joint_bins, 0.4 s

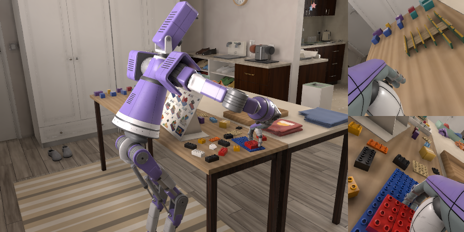R joints 67 71 -66 82 119 -60 -86, 427 -353 828, -1 0 -100, 20 98 0, 58, tips 15 10 124, 24 82 125, 6 83 125, -10 43 56. L joints 102 80 -104 66 59 -69 102, 378 701 888, 0 0 -100, 21 -98 0, 96, tips 15 12 123, 21 -106 124, 4 -106 125, -13 -107 122. Torso joints 452. Base. Camera -784 -1494 1498, 50 81 -30, 85 -53 -3

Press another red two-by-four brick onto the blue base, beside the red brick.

129 130 129 132 128 127 131 162 126 104 131 129 140 129 128 139 130 128 128 128 128 128 128 128 128 128 128 255 128 128 128 128 128 128 128 128 128 128 128 128 128 128 128 128
